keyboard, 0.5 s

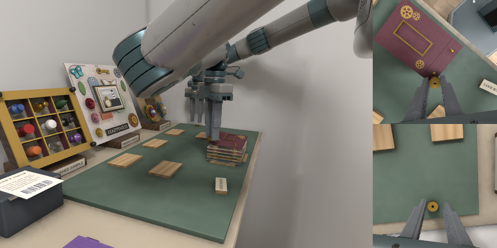R 59 247 1208, 0 100 0, -81 0 58, 36. L 87 195 709, 0 100 0, 45 -1 -89, 24. Base. Camera 295, 1 22 98, 100 -3 0

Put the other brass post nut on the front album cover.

R> d2 f20 L> d10 f1 w6 x10
